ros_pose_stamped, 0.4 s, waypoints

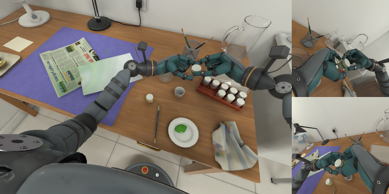R 487 -45 945, -12 88 -45, 99 14 0, 15, tips 12 25 125, 15 65 126, 6 45 63, -10 43 56, -22 41 51. L 487 -33 920, -23 -97 -9, -97 23 1, 28, tips 14 -18 124, 16 -78 125, 7 -43 73, -10 -41 62, -21 -39 58. Camera 120 21 1281, 50 17 -85, 32 -95 0
right_pose: {position: {x: 0.4872, y: -0.0451, z: 0.9451}, orientation: {x: -0.559, y: -0.643, z: -0.343, w: 0.395}}
right_gripper: {position: 0.0155}
right_thumb: {thumb_x: 0.0120, thumb_y: 0.0247, thumb_z: 0.1247}
right_index: {index_x: 0.0154, index_y: 0.0654, index_z: 0.1257}
right_middle: {middle_x: 0.0065, middle_y: 0.0448, middle_z: 0.0629}
right_ring: {ring_x: -0.0101, ring_y: 0.0430, ring_z: 0.0560}
right_little: {little_x: -0.0217, little_y: 0.0413, little_z: 0.0510}
left_pose: {position: {x: 0.4865, y: -0.0327, z: 0.9204}, orientation: {x: 0.460, y: -0.577, z: 0.418, w: 0.530}}
left_gripper: {position: 0.0282}
left_thumb: {thumb_x: 0.0144, thumb_y: -0.0175, thumb_z: 0.1240}
left_index: {index_x: 0.0161, index_y: -0.0783, index_z: 0.1252}
left_middle: {middle_x: 0.0066, middle_y: -0.0432, middle_z: 0.0730}
left_ring: {ring_x: -0.0100, ring_y: -0.0408, ring_z: 0.0625}
left_little: {little_x: -0.0212, little_y: -0.0394, little_z: 0.0579}

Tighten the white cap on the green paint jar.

right_pose: {position: {x: 0.4872, y: -0.0450, z: 0.9453}, orientation: {x: -0.559, y: -0.643, z: -0.343, w: 0.395}}
right_gripper: {position: 0.0000}
right_thumb: {thumb_x: 0.0148, thumb_y: 0.0429, thumb_z: 0.1206}
right_index: {index_x: 0.0175, index_y: 0.0490, index_z: 0.1205}
right_middle: {middle_x: 0.0064, middle_y: 0.0444, middle_z: 0.0630}
right_ring: {ring_x: -0.0102, ring_y: 0.0432, ring_z: 0.0558}
right_little: {little_x: -0.0211, little_y: 0.0405, little_z: 0.0517}
left_pose: {position: {x: 0.4866, y: -0.0328, z: 0.9203}, orientation: {x: 0.460, y: -0.577, z: 0.418, w: 0.530}}
left_gripper: {position: 0.0276}
left_thumb: {thumb_x: 0.0143, thumb_y: -0.0175, thumb_z: 0.1241}
left_index: {index_x: 0.0157, index_y: -0.0764, index_z: 0.1252}
left_middle: {middle_x: 0.0066, middle_y: -0.0434, middle_z: 0.0731}
left_ring: {ring_x: -0.0100, ring_y: -0.0410, ring_z: 0.0654}
left_little: {little_x: -0.0212, little_y: -0.0395, little_z: 0.0593}
